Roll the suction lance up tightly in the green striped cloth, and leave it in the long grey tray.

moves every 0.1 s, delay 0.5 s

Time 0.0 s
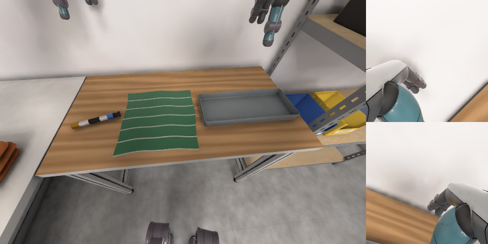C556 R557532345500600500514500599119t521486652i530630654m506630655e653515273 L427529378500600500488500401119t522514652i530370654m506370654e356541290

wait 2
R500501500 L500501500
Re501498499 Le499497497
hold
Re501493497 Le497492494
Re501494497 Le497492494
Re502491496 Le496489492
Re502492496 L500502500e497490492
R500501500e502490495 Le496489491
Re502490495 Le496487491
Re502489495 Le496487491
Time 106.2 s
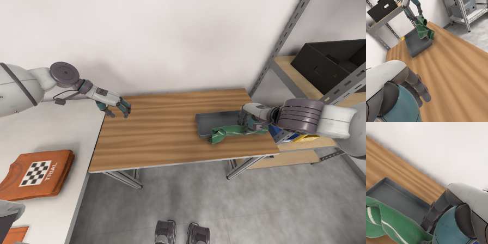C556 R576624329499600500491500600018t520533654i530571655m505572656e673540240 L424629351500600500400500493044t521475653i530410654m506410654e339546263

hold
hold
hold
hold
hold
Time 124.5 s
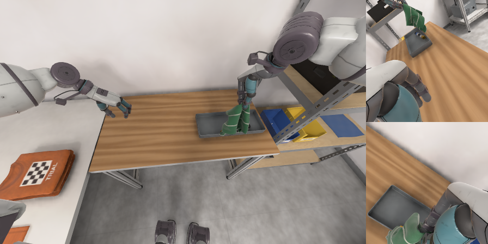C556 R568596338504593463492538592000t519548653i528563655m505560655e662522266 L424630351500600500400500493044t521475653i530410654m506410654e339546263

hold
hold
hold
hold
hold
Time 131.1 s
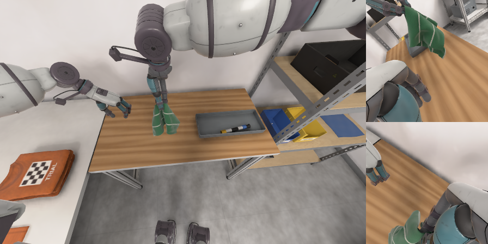C556 R485594335503592461493539592000t519548653i528563655m505560655e599511319 L424630351500600500400500493044t521475653i530410654m506410654e339546263

hold
hold
hold
hold
hold
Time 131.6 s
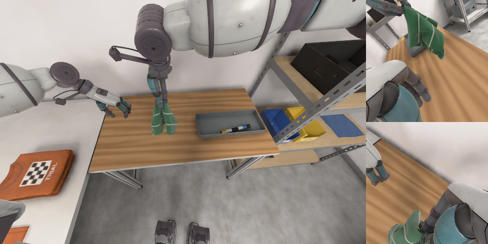C556 R485594335503592461493539592000t519548653i528563655m505560655e599511319 L424630351500600500400500493044t521475653i530410654m506410654e339546263

hold
hold
hold
hold
hold
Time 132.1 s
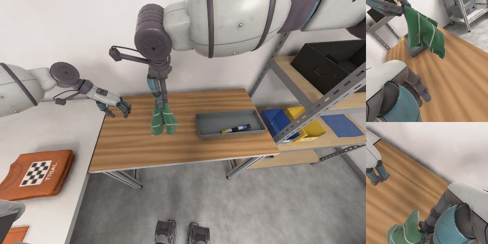C556 R485594335503592461493539592000t519548653i528563655m505560655e599511319 L424630351500600500400500493044t521475653i530410654m506410654e339546263

hold
hold
hold
hold
hold
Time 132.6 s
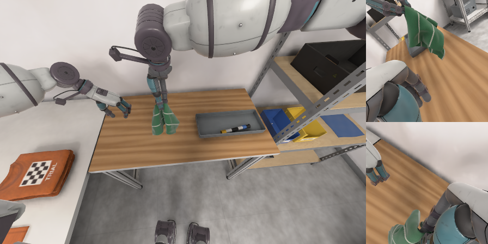C556 R485594335503592461493539592000t519548653i528563655m505560655e599511319 L424630351500600500400500493044t521475653i530410654m506410654e339546263

hold
hold
hold
hold
hold
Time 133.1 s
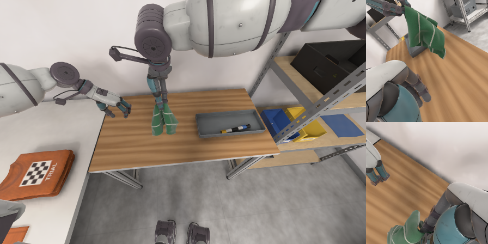C556 R485594335503592461493539592000t519548653i528563655m505560655e599511319 L424630351500600500400500493044t521475653i530410654m506410654e339546263

hold
hold
hold
hold
hold
